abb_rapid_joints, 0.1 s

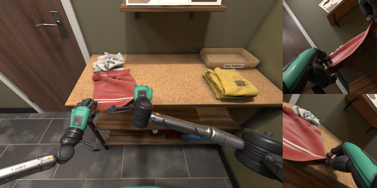R joints 53 25 -73 112 -11 -85 76, 521 8 827, 41 -2 -91, 91 -1 41, 0, tips 19 53 123, 27 61 127, 4 44 123, -13 46 122, -27 49 109. L joints 28 69 -71 118 -67 -58 123, 488 229 791, 79 -5 -61, -61 6 -79, 34, tips 15 -24 124, 21 -73 125, 4 -73 125, -12 -71 121, -27 -73 109. Torso joints 210. Base. Head 0 38. Camera 157 0 1258, 68 0 -74, 0 -100 0
T_ROB_R: MoveAbsJ [52.6,24.6,-73.4,111.9,-11.1,-84.6,75.9], vmax, fine, tool0;
T_ROB_R: g_MoveTo 0.0;
T_ROB_R: Set_thumb [19.0,52.7,122.7];
T_ROB_R: Set_index [26.6,60.7,127.4];
T_ROB_R: Set_middle [4.5,43.6,123.1];
T_ROB_R: Set_ring [-12.8,46.4,122.0];
T_ROB_R: Set_little [-27.4,48.9,109.3];
T_ROB_L: MoveAbsJ [28.1,69.1,-70.9,118.4,-66.7,-58.2,123.4], vmax, fine, tool0;
T_ROB_L: g_MoveTo 34.3;
T_ROB_L: Set_thumb [15.2,-24.0,124.4];
T_ROB_L: Set_index [20.9,-73.3,125.4];
T_ROB_L: Set_middle [4.0,-73.3,125.4];
T_ROB_L: Set_ring [-12.2,-70.5,121.3];
T_ROB_L: Set_little [-27.4,-72.9,109.4];
Set_torso [210.0];
Set_base [0.0,0.0,0.0];
Set_head [0.0,37.9];

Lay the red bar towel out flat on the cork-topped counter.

T_ROB_R: MoveAbsJ [52.7,24.6,-73.3,111.9,-11.1,-84.6,75.8], vmax, fine, tool0;
T_ROB_R: Set_thumb [19.7,79.7,106.4];
T_ROB_R: Set_index [19.2,35.2,116.4];
T_ROB_R: Set_middle [5.0,39.7,120.8];
T_ROB_R: Set_ring [-12.9,46.4,122.0];
T_ROB_R: Set_little [-27.3,48.8,109.3];
T_ROB_L: MoveAbsJ [29.1,70.3,-70.0,120.3,-61.1,-56.1,120.4], vmax, fine, tool0;
T_ROB_L: g_MoveTo 26.2;
T_ROB_L: Set_thumb [15.3,-28.0,124.4];
T_ROB_L: Set_index [20.9,-68.2,125.4];
T_ROB_L: Set_middle [4.1,-68.2,125.4];
T_ROB_L: Set_ring [-12.2,-66.5,121.3];
T_ROB_L: Set_little [-27.4,-67.9,109.4];
Set_base [-0.1,0.0,0.0];
